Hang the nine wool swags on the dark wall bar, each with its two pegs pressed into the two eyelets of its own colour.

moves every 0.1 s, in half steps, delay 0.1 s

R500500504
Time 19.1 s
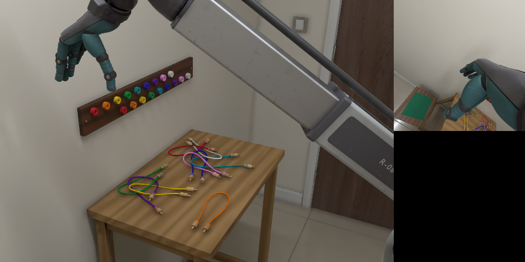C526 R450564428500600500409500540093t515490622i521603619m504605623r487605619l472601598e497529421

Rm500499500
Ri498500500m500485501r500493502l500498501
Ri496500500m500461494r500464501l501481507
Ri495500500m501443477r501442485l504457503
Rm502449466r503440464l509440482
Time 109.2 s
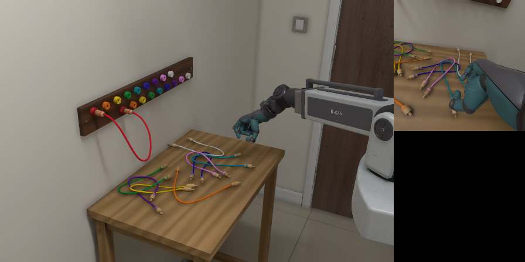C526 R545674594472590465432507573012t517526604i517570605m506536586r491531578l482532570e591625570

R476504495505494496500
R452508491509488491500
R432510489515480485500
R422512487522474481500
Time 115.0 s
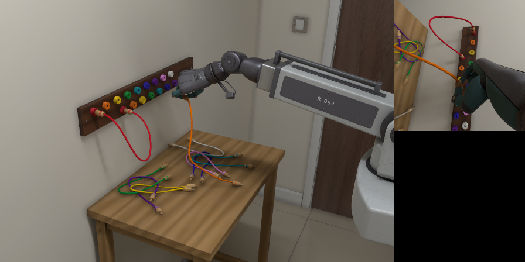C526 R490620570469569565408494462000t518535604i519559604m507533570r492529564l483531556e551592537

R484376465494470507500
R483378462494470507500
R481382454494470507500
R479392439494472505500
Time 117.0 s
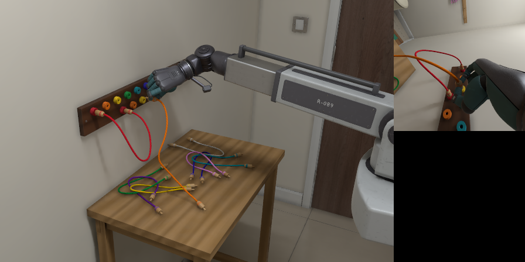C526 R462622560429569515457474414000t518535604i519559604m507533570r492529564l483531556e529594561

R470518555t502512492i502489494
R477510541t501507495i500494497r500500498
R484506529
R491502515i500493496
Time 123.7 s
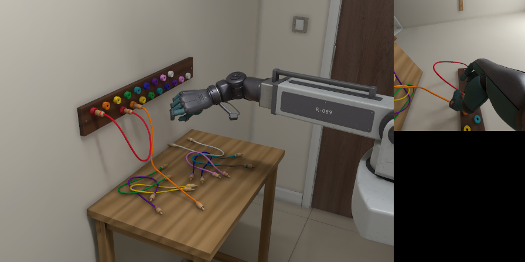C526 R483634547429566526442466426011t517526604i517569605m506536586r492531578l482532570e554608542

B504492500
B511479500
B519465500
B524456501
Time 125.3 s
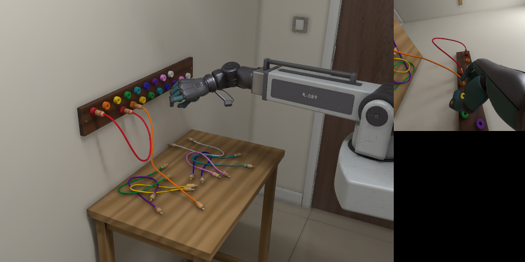C526 R481634576429566525442466426011t517526604i517569605m507536586r491531578l482532570e552608571

R512534473493502484500
R517550460489502474500
R519560454484500465500
R521566449482502460500
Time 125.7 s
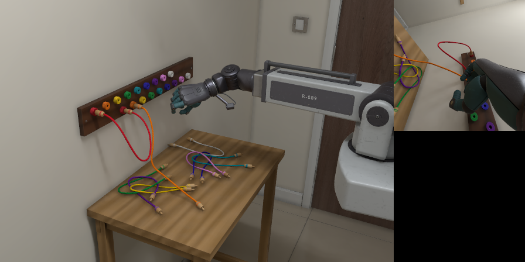C526 R484642570439576522437470429011t517526604i517569605m507536586r491531578l482532570e551610566

R523568448480504456500
R523568448477504453500
R520566452475504454500
R520564452475504454500
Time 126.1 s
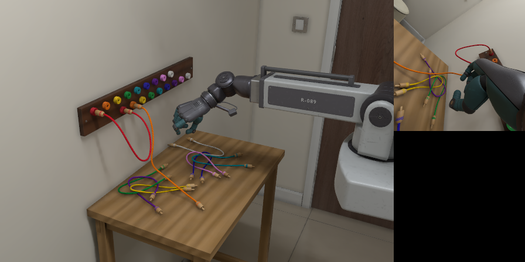C526 R489655559462592512428479433011t517526604i517569605m507536586r491531578l482532570e548613562

R520564452474504452500
R521564453472504453500
R521568453471504456500
R521568453472504458500
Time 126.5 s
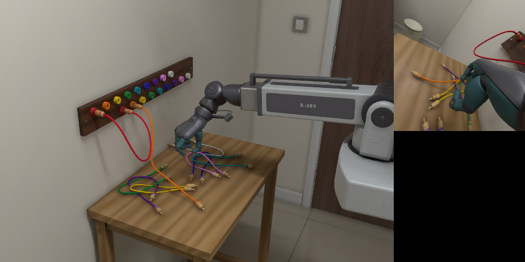C526 R495669548495600495422493438011t517526604i517569605m507536586r491531578l482532570e539619560

R521568453472502462500
R520566456476502467500
R520562461479502472500
R517554468485502481500
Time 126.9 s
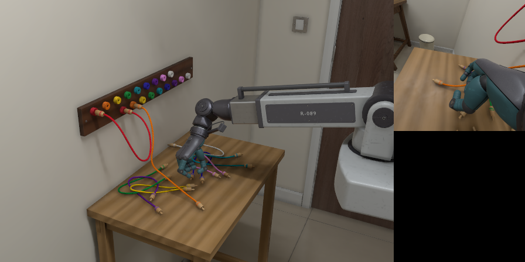C526 R501684538522595476420503440011t517526604i517569605m507536586r491531578l482532570e532632559

R514546476491502489500
R508526488
R503510497499500498500
hold
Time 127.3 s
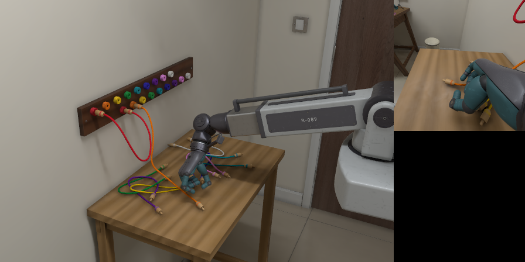C526 R504693532531590469420507441011t517526604i517569605m507536586r491531578l482532570e531641557

hold
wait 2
R499508483503496503500t500501500i500499500
R498518466507492506500t501505498i501495498m500500499r500500499l501500499
R498530461507490506500t500501500i500499500m500501500r499500500l501501501
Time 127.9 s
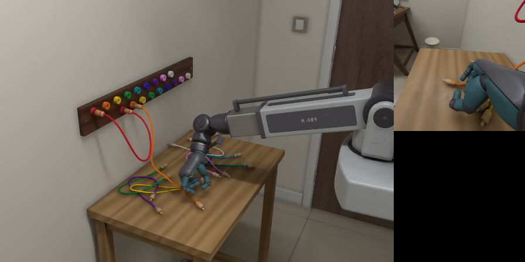C526 R504694531531590470420507440011t517527604i517569605m507536586r491531578l482532570e531641556

R500538470507490506500t500503499i500497499m499500500r500500499l501501500
R501538482t500499501i500501501m500500501r500500501l500501501
R499528494i500499501
R500518500t500502500i500496500
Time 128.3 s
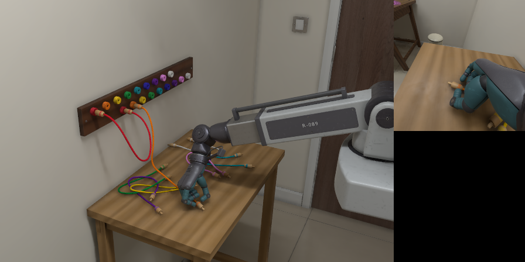C526 R504701524529593476424507436007t518530603i518566604m506536586r491531578l482532570e531646549

Rt500504500r500500499
R499506503t500504500i501496500r500500499
Rt500503500i501496500
Rt500502500i501496500
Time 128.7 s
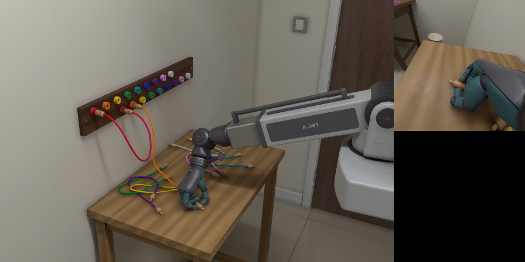C526 R504703524529593476424507436002t518532604i518562604m507536587r491531578l481533571e531648549

R501504502t500500499i500499500
Rt501507497i501493497m500499497r500499497l501499498
Rt501513493i502488493m500498496r500499496l502499496
Rt501515493i502487493m500498496r500499496
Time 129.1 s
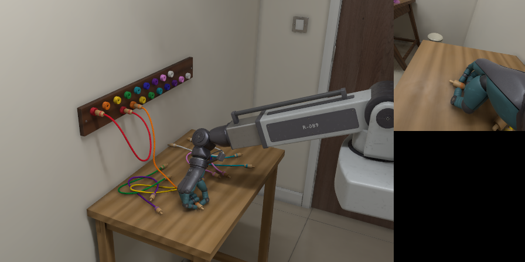C526 R504703524529593476424507436000t518533604i519560603m507536586r491531578l482532570e531648548

Ri502487493m500498496r500499496l502500496
Rt502516492i502486491m500498496r500499496l501499496
R499486503500504500500t503524484i504478483m500499496r500499496l501499496
R495466504500512500500t504528478i506475478m500499496r500499496l501499496
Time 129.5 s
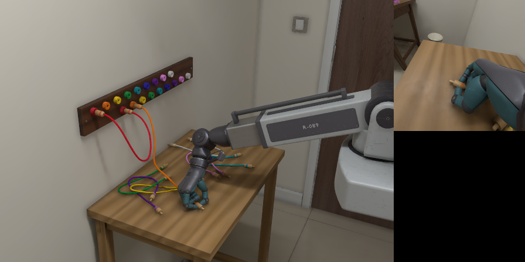C526 R504703524529593476424507436000t518534604i519559603m507533581r492530573l483531564e531648549

R494460505501530497500t504526480i506477481m500499496r500499496l501500496
R494466505502548495500t503523484i504480485m500499496r500499496l501500496
R493468503502556495500t502519488i503483489m500499496r500499496l500500496
R491464504499558494500t502521485i504482487m500499496r500500496
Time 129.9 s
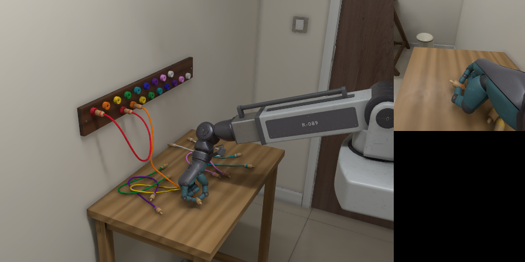C526 R503696524525592471413509452000t518535605i519557603m507532576r492529569l484531559e535642547

R486462504499558492500t503524481i505480484m500500496r500500496
R485460505497556488500t503526479i505478481l500501500
R482458504497554484500t504528475i506476478m500501498r500500497
R480456505497554477500t504529474i507476477m500501498r500501498
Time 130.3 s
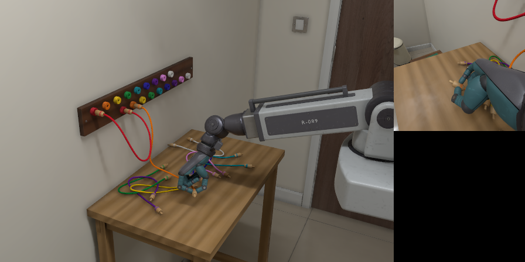C526 R500688524517591461402515492000t518535606i519557603m507532571r492528565l483531556e542634542

R476454506497556477500
R476452504499558478500
R474452505503560483500
R472450506506564489500
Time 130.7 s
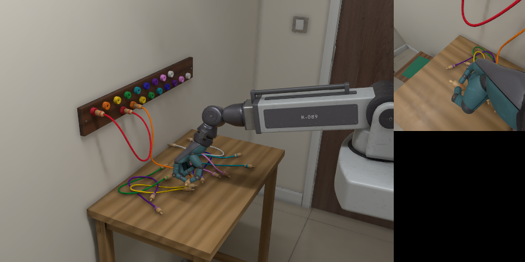C526 R495679525514587453410530530000t518536606i519558603m507532570r492529564l483531556e539624537

R470448507506566495500
R468448506506566499500
R465446505505564506500
R461444506504562514500
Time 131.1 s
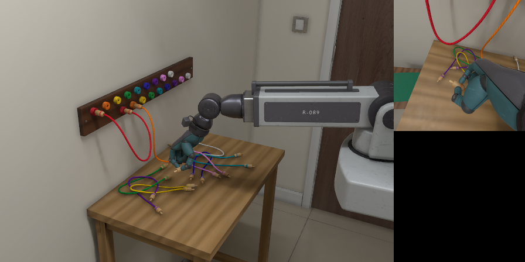C526 R489668526497589454435533568000t518536606i519558603m507532570r492529564l483531556e536614528

R459444507501560517500
R456442509498558516500
R451440509496556511500
R448438510495556504500
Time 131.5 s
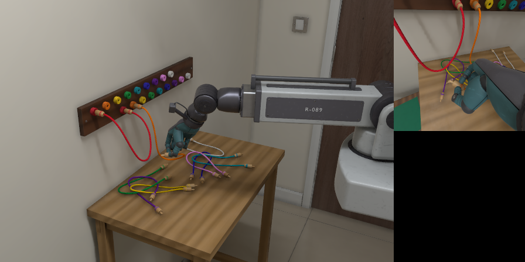C526 R480656527469588463467527591000t518536606i519558603m507532570r492529564l483531556e532606520

R441436511494556501500
R438434513494554501500
R432436515495552502500
R429436518495548502500
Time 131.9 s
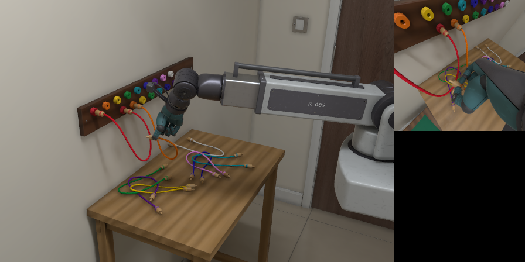C526 R467642529455586475504530595000t518536606i519558603m507532570r492529564l483531556e517595515

R428440519497542503500
R430448520497536503500
R436460520497528503500
R446470522498522501500
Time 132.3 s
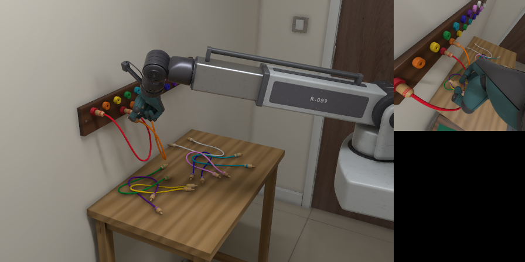C526 R453629533448584488533533588000t518536606i519558603m507532570r492529564l483531556e497584513

R456482520498512501500
R466492517
R481498511501500502500t503528475
Rt502524479i506478481r500500498l501500499
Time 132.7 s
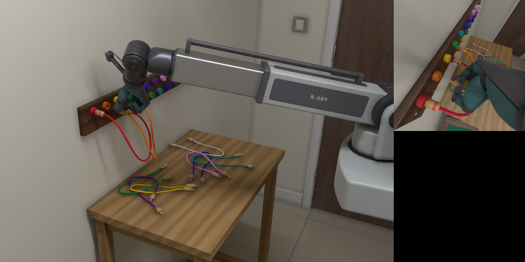C526 R442625537446584492542534584000t518536606i519558603m507532570r492529564l483531556e485580515

Rt501521483i504481485m500499498r500499497l501500498
Rt500516487i503485489
R500498504t500514489i503486491m500500499
R496496506499494498500m500500501r499501500l500500501
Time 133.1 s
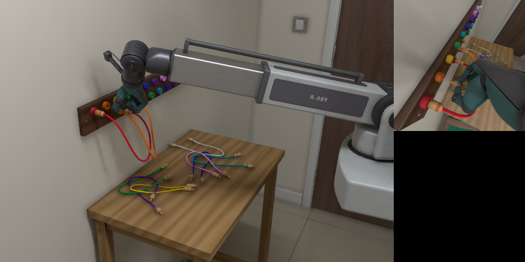C526 R442625537446584493542534584000t518536606i520558604m507532568r492528562l483531554e485580515

R491494510499486498500
R490494511498482496500
R488494512498482496500
R489496509499486498500m500501501l501500502
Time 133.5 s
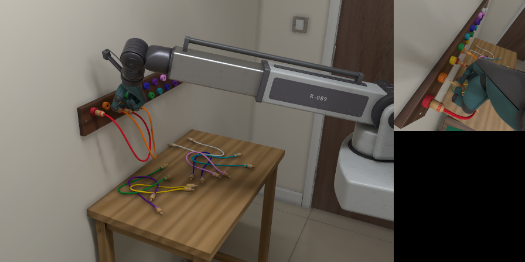C526 R441624538448585488535534587000t518535606i519558604m507532569r492529563l483531555e484579518

R491498509
R491498509
R490500507
R492500506
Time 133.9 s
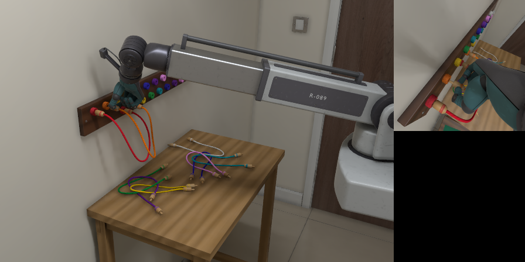C526 R438623540450585485530534589000t518535606i519558604m507532570r492529563l483531556e482578520

R494500505
Rt502517487i504484488r500500499
Rt502520485i504481485
Rt503523482i505479482
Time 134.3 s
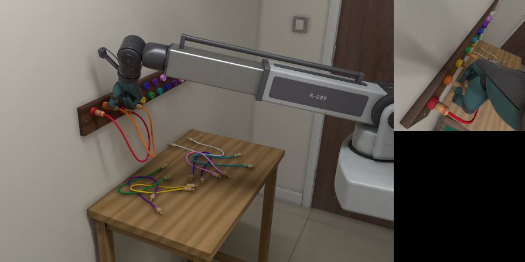C526 R438623540450585485530534589000t517536605i519558604m507533570r492529564l483531556e482578520

Rt504525479i506477479
Rt505527477i506475477
Rt505528475i507475475
hold
